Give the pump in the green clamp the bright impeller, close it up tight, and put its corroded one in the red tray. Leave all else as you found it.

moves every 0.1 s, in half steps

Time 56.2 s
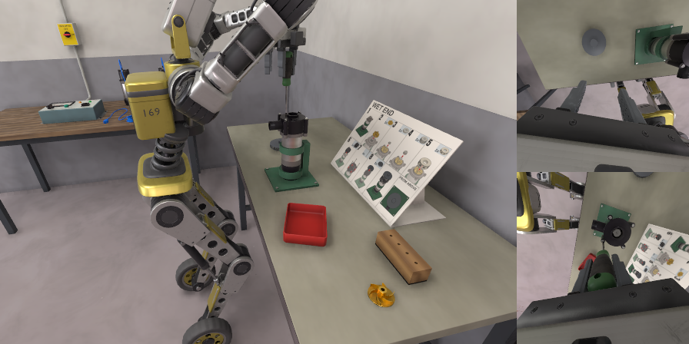C530 R521545477500600500581500558033e515496405 L509555549500600500486500401058e449514587

R500500500499612498500
R503500501500612500500
R503498501500614500500
R503498501500614500500
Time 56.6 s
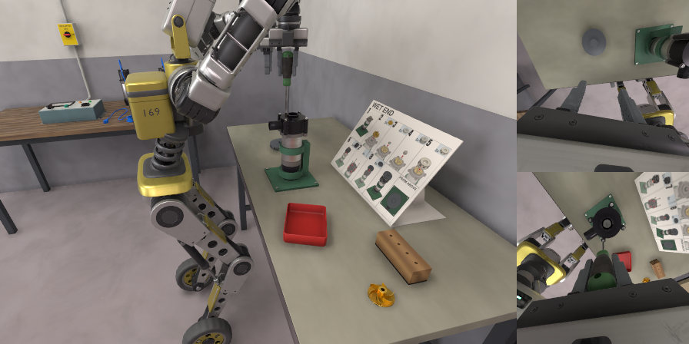C530 R521545477499600500597500477033e509491406 L509555549500600500486500401058e449514587

R503500501501614497500
R503500498499614498500e485488503
R501500497500612500500e500500500
R502500499500612500500e502504499
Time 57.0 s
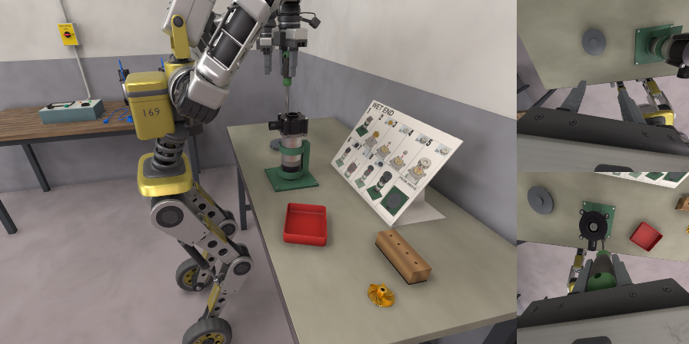C530 R522545477500600500546500411033e505488406 L509555549500600500486500401058e449514587

R502498499499614498500e500502500
R501498497499614498500e497498499
R501500497500614500500e498498497
R501500497500614500500e501500497
